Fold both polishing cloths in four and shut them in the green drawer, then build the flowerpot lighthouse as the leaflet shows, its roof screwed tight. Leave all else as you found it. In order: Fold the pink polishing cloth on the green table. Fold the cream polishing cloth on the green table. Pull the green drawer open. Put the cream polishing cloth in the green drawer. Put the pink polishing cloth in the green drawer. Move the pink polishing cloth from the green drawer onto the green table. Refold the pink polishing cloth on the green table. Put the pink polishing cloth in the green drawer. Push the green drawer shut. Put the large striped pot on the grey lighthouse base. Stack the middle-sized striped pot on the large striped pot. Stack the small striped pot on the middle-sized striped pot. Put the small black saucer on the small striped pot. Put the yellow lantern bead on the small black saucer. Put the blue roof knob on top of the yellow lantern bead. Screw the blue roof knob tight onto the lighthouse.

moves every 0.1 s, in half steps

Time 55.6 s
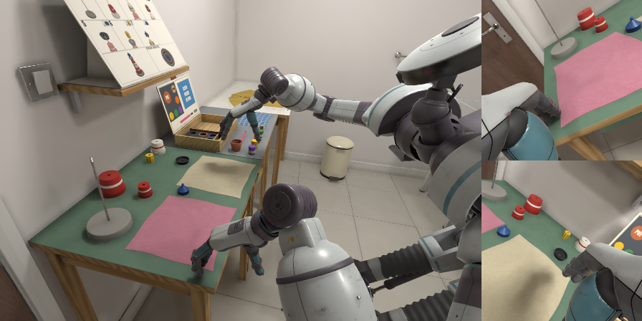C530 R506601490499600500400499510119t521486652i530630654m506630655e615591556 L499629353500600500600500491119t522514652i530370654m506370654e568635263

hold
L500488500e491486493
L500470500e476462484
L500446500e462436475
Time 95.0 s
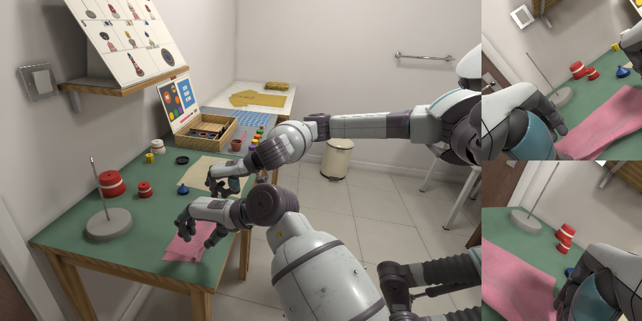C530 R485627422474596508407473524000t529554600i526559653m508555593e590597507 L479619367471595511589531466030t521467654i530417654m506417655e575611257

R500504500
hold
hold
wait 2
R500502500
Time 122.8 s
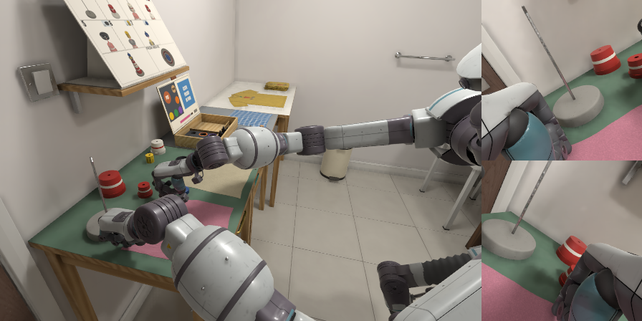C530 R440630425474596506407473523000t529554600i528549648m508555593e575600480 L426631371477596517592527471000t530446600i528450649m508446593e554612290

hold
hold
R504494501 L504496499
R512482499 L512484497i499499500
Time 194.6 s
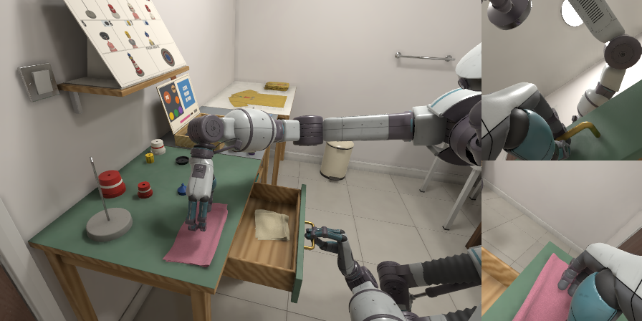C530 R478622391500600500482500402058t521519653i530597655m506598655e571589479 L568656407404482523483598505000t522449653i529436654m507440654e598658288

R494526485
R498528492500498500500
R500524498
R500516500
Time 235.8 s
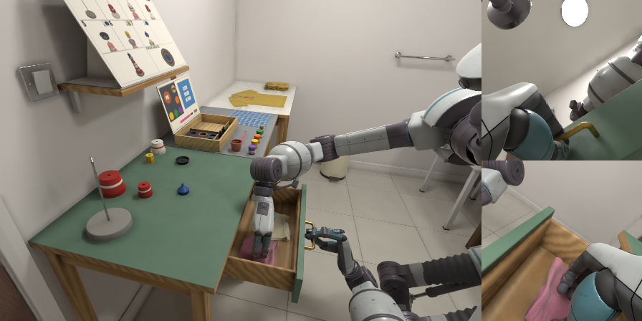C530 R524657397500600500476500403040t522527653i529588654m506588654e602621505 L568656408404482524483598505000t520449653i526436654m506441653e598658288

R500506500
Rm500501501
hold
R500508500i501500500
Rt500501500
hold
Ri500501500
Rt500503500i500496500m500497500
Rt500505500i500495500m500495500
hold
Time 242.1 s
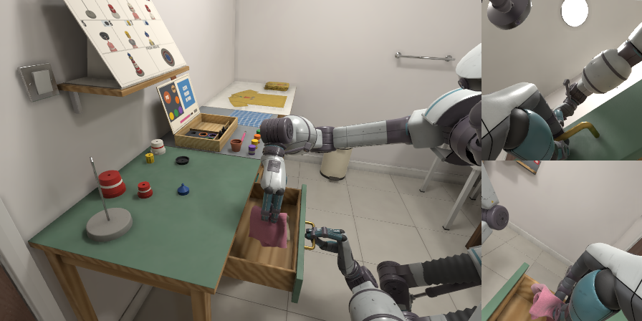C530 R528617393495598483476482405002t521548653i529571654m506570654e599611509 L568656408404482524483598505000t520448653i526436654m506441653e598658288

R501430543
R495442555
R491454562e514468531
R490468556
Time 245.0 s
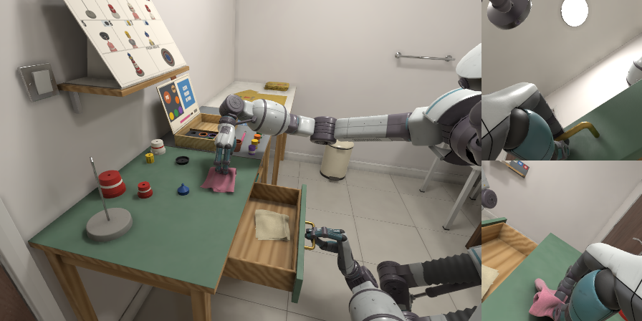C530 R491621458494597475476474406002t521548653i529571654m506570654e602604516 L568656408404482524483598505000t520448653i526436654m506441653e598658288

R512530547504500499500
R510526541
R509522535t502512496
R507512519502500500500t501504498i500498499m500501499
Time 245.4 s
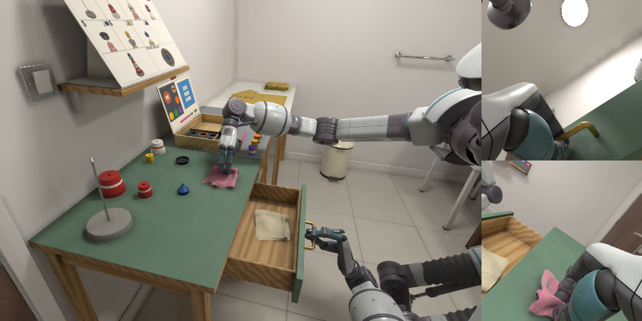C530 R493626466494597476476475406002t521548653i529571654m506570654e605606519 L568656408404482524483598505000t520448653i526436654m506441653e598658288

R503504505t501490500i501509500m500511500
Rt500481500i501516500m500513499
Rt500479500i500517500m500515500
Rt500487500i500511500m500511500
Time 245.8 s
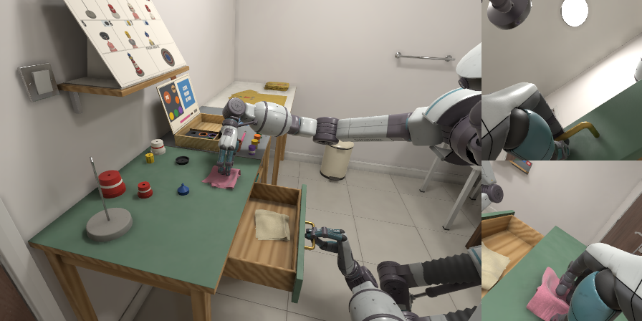C530 R494626466494597477476476406035t521530653i530587654m506584654e606606519 L568656408404482524483598505000t520448653i526436654m506441653e598658288

Ri500504500
Rm500503501
R500496500
R503480495508500498500
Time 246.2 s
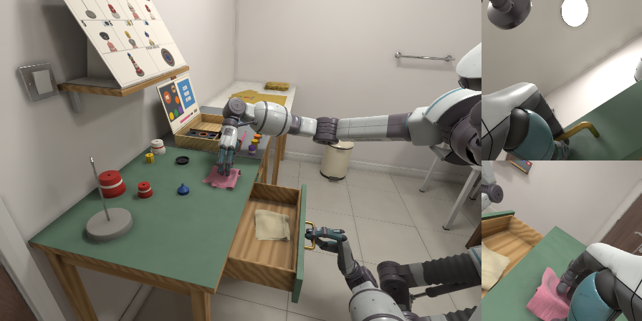C530 R494626466494597477476477406041t521528653i530589654m506589655e606606519 L568656408404482524483598505000t520448653i526436654m506441653e598658288

R507462488517500496500
R514454474523500494500
R522458464525500494500
R525474461523500494500e489466505
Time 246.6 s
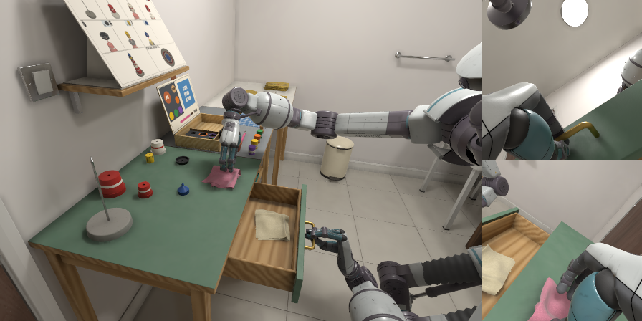C530 R497617461498600494475494403041t521528653i530589654m506589655e603599520 L568656408404482524483598505000t520448653i526436654m506441653e598658288

R526490464517500496500
R517500477
R506500492502500500500
hold
hold
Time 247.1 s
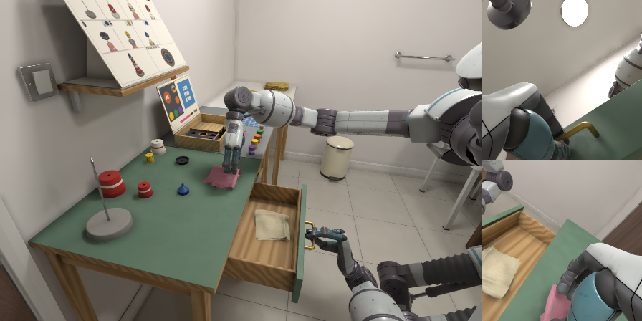C530 R500617457500600500475500403041t521528653i530589654m506589655e602596521 L568656408404482524483598505000t520448653i526436654m506441653e598658288

hold
hold
R494514477t500503501i500498501m500496500
R489528455500498500500t500505501i500497501m500494500
R490536453t500505500i500496500
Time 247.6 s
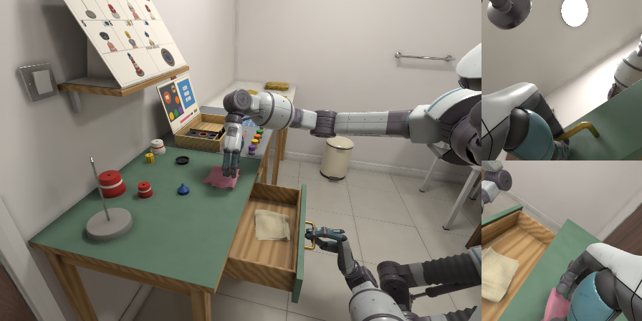C530 R499620453500600500476500403036t522530654i530587655m506586655e600598518 L568656408404482524483598505000t520448653i526436654m506441653e598658288

R494536469t500506500i500494500m500495500
R498536484t500503499i500497499m500499499
R498534492t500506498i500496499m500498499
R499520496t500501500i500498500m500499500
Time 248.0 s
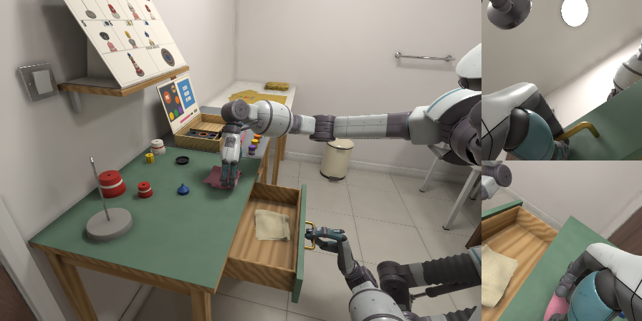C530 R498627448500600500476500403026t522535653i530582654m506582654e600602516 L568656408404482524483598505000t520448653i526436654m506441653e598658288

Rt500502500i500498500m500499500
R500500500500500500500t500504499i500496499m500498499
Rt501510498i500493499m500496499
Rt500508498i500495499
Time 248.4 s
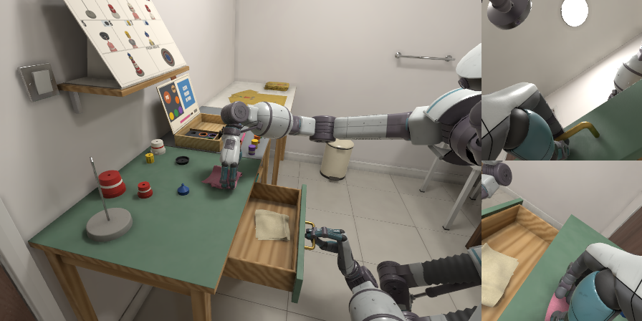C530 R498628448500600500476500403018t522540652i530578653m506579653e600602515 L568656408404482524483598505000t520448653i526436654m506441653e598658288

Rt500504499m500498500
Rm500499500
Rt500497501i500501500
Rt499495502i500503501m500501501
R502502500m500501501
R502506500
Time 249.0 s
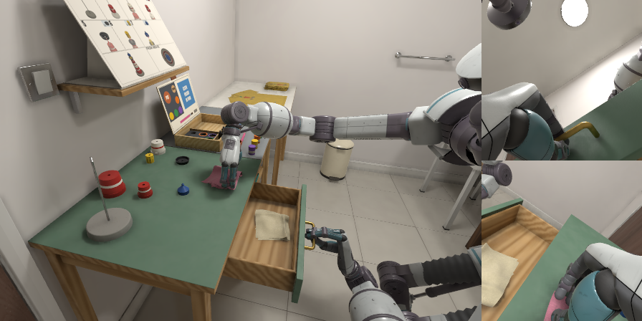C530 R498628448500600500476500403016t521541652i530577654m506578654e600602516 L568656408404482524483598505000t520448653i526436654m506441653e598658288

R500508500m500499500
R500508500t500499500
hold
Rt500499500
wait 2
Rt501502500i500499500
Rt501506499i500497500m500498500
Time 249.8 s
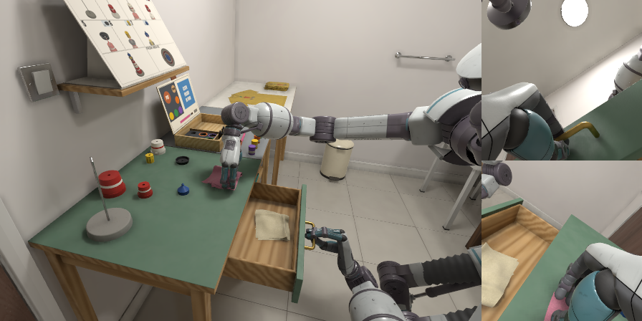C530 R498629448500600500476500403016t521540653i530577654m506577654e600603515 L568656408404482524483598505000t520448653i526436654m506441653e598658288

Rt501510498i500494499m500497499
Rm500497499
Rt501507498i500495499m500497499
R500508500
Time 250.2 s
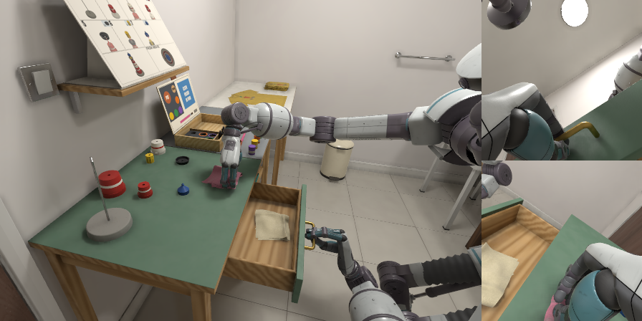C530 R498629448500600500476500403002t522550651i530571653m506573653e600603515 L568656408404482524483598505000t520448653i526436654m506441653e598658288

Rm500498500
Ri500498500
Rt500502500
Rm500499500
Ri500498500m500498500
Rt500503499
Ri500497499m500498500
hold
Rt500503499
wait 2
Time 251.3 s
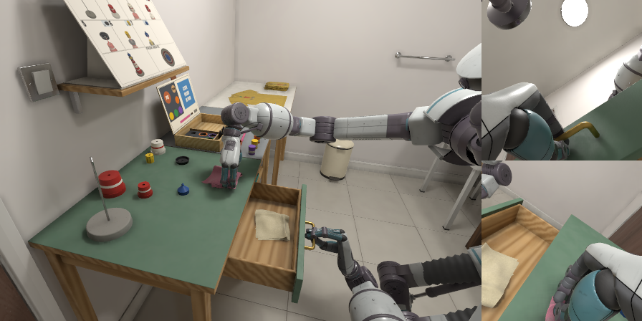C530 R498629448500600500476500403000t522551650i530569653m506570653e600603515 L568656408404482524483598505000t520448653i526436654m506441653e598658288

R500496502
R500492502
R498488500502500500500
R500484498
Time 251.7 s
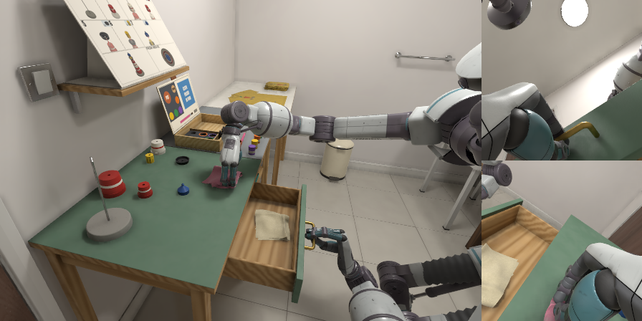C530 R498627448500600500476500403000t522551650i530569653m506570653e599602515 L568656408404482524483598505000t520448653i526436654m506441653e598658288

R499476494
R498470492
R498466490
R497470488
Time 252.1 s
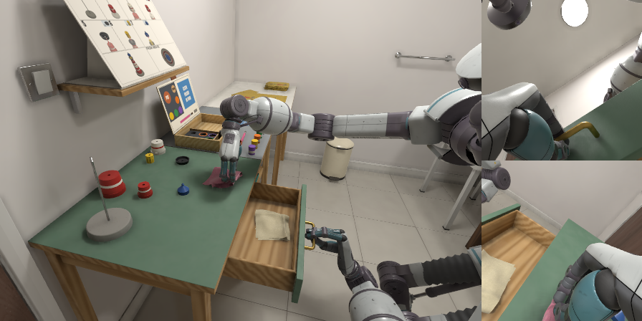C530 R497621446500600501476501403000t522551650i530569653m506570653e597600515 L568656408404482524483598505000t520448653i526436654m506441653e598658288

R498482492
hold
hold
R499482494
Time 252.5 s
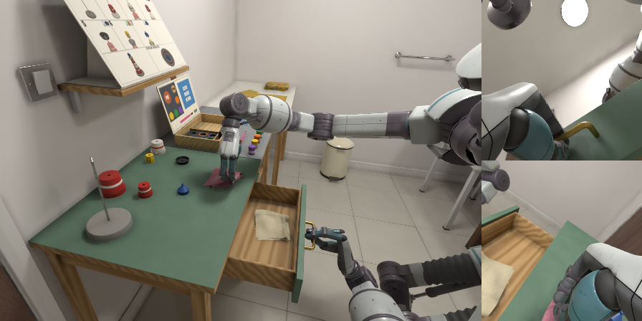C530 R497619446501600501476501403000t522551650i530569653m506570653e597599514 L568656408404482524483598505000t520448653i526436654m506441653e598658288

R497462488
R496450484
R494450485500502500500
R494452483e484472494
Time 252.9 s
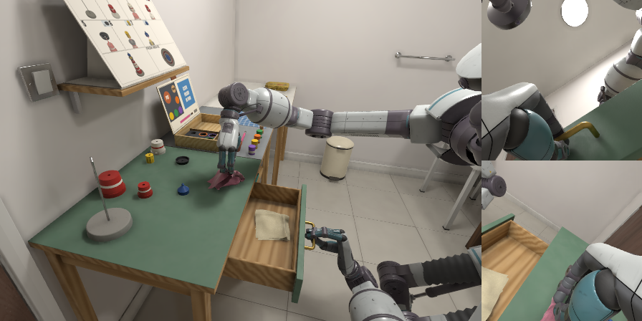C530 R496609442500600500475500403000t522551650i530569653m506570653e593595512 L568656408404482524483598505000t520448653i526436654m506441653e598658288

R493452479e483470492
R494452477
R494452475
R494456475
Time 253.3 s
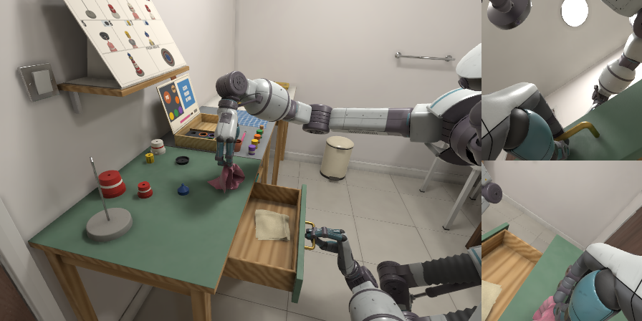C530 R495599437501600500475501403000t522551650i530569653m506570653e589589510 L568656408404482524483598505000t520448653i526436654m506441653e598658288

R493456473
R494460475
R495468479
R497482488
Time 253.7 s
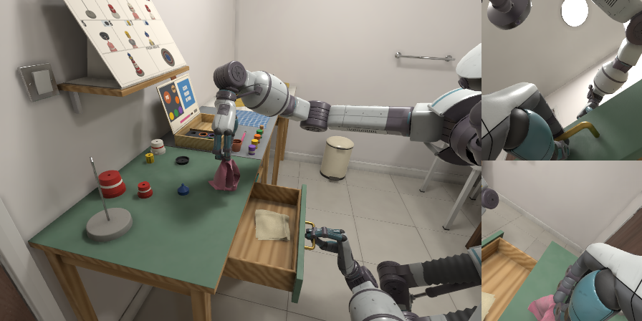C530 R493591432501600500475500403000t522551650i530569653m506570653e585584506 L568656408404482524483598505000t520448653i526436654m506441653e598658288

hold
hold
hold
hold
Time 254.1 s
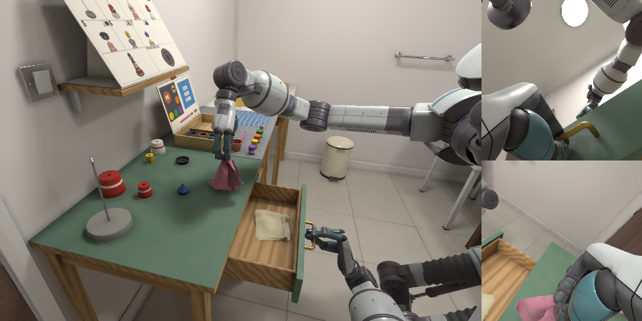C530 R493591432501600500475500403000t522551650i530569653m506570653e585584506 L568656408404482524483598505000t520448653i526436654m506441653e598658288

hold
hold
hold
hold
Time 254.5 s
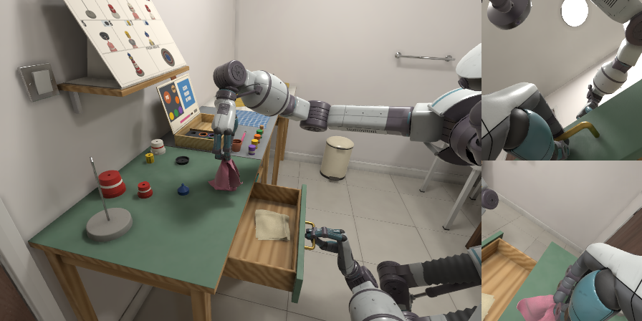C530 R493591432501600500475500403000t522551650i530569653m506570653e585584506 L568656408404482524483598505000t520448653i526436654m506441653e598658288

hold
hold
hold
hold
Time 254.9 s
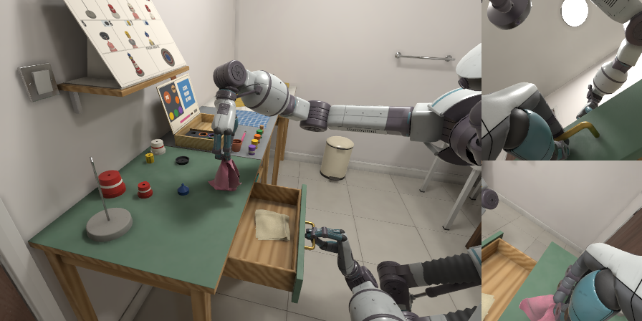C530 R493591432501600500475500403000t522551650i530569653m506570653e585584506 L568656408404482524483598505000t520448653i526436654m506441653e598658288

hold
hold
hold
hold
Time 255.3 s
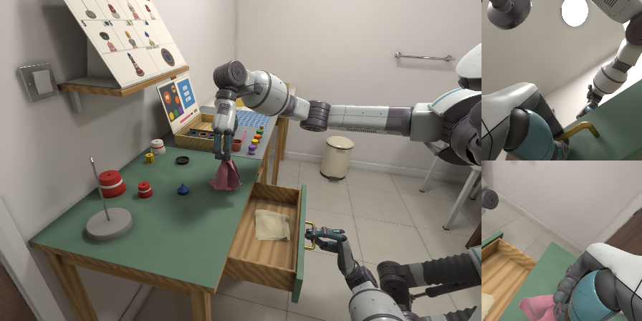C530 R493591432501600500475500403000t522551650i530569653m506570653e585584506 L568656408404482524483598505000t520448653i526436654m506441653e598658288

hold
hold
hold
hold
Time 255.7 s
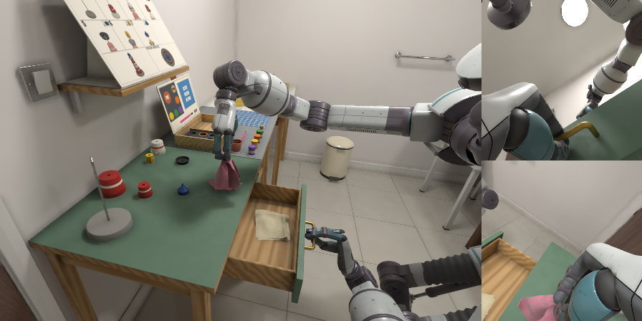C530 R493591432501600500475500403000t522551650i530569653m506570653e585584506 L568656408404482524483598505000t520448653i526436654m506441653e598658288

R497478488
R492456475500500502500
R487440466e478460477
R484440463500502502500e475456473
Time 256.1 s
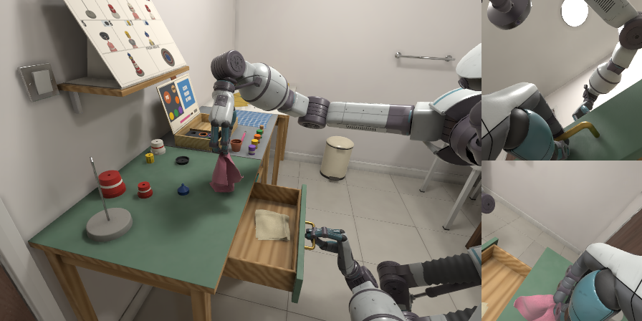C530 R491582427500600500475500403000t522551650i530569653m506570653e582579502 L568656408404482524483598505000t520448653i526436654m506441653e598658288

R483440459498504500500e473460468
R482444455498506500500e475464465
R481448451500508502500e474462463
R480452447500512502500e476464463
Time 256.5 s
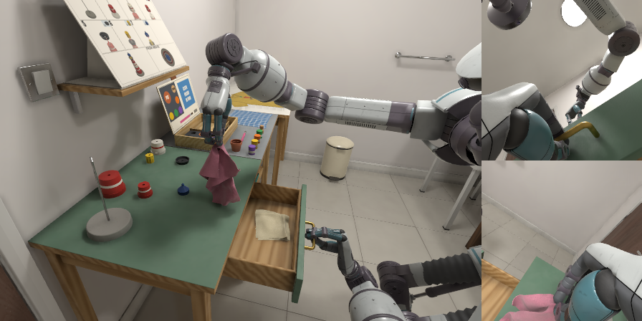C530 R487570417500600500470500405000t522551650i530569653m506570653e576571495 L568656408404482524483598505000t520448653i526436654m506441653e598658288

R479456443500514500500e478464462
R479460443500514500500
R481468451500514502500
R486472460500512502500
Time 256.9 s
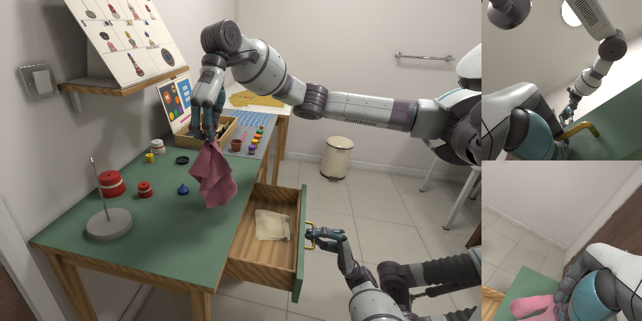C530 R483562406500600500460500408000t522552650i530569653m506570653e571563487 L568656408404482524483598505000t520448653i526436654m506441653e598658288

R492484477
hold
hold
hold
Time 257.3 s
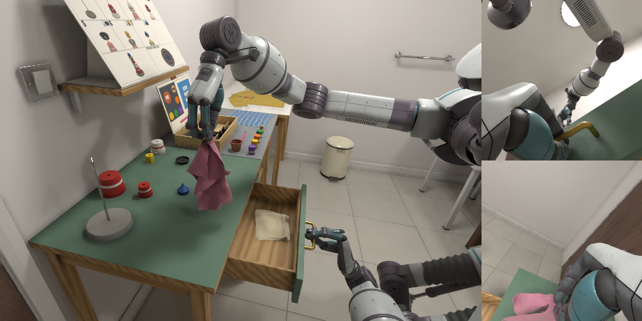C530 R482561404500600500459500409000t522552650i530569653m506570653e570562484 L568656408404482524483598505000t520448653i526436654m506441653e598658288

R502500500
hold
hold
hold
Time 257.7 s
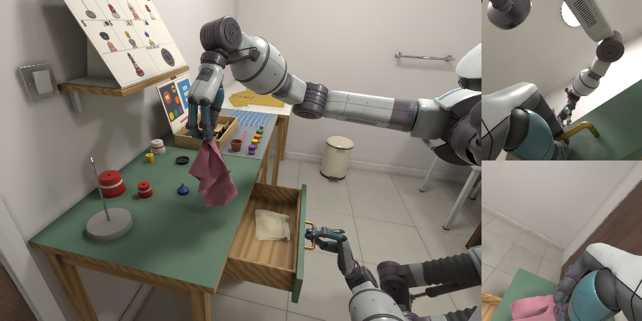C530 R483561404500600500459500409000t522552650i530569653m506570653e570562484 L568656408404482524483598505000t520448653i526436654m506441653e598658288

hold
hold
hold
hold
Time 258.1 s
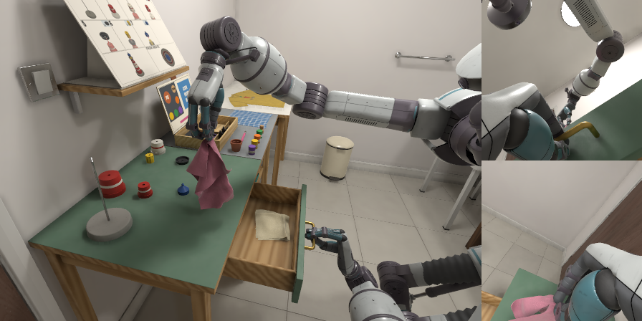C530 R483561404500600500459500409000t522552650i530569653m506570653e570562485 L568656408404482524483598505000t520448653i526436654m506441653e598658288

hold
hold
hold
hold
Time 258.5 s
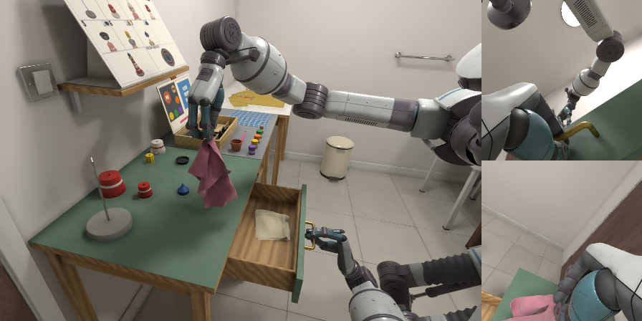C530 R483561404500600500459500409000t522552650i530569653m506570653e570562485 L568656408404482524483598505000t520448653i526436654m506441653e598658288

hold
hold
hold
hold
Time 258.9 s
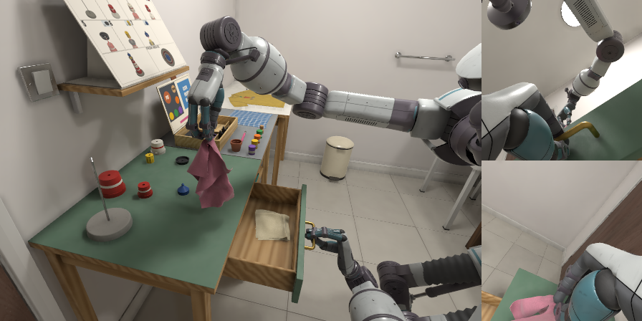C530 R483561404500600500459500409000t522552650i530569653m506570653e570562485 L568656408404482524483598505000t520448653i526436654m506441653e598658288

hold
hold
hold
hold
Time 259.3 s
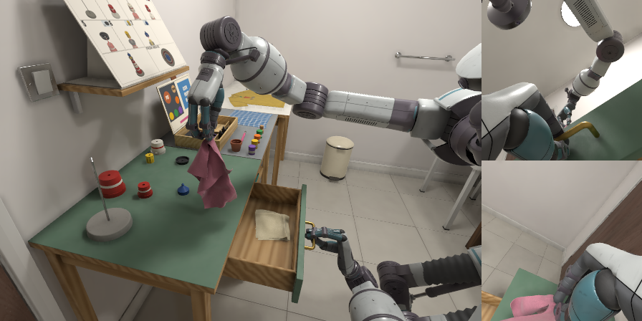C530 R483561404500600500459500409000t522552650i530569653m506570653e570562485 L568656408404482524483598505000t520448653i526436654m506441653e598658288

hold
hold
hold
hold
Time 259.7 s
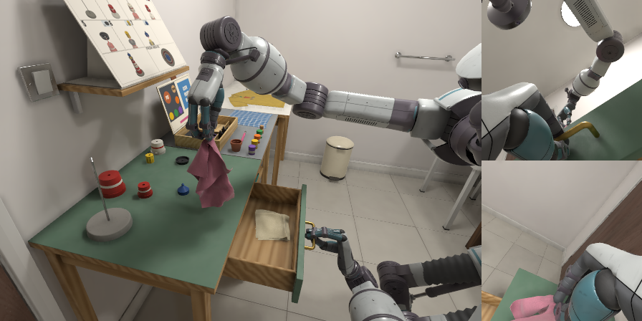C530 R483561404500600500459500409000t522552650i530569653m506570653e570562485 L568656408404482524483598505000t520448653i526436654m506441653e598658288

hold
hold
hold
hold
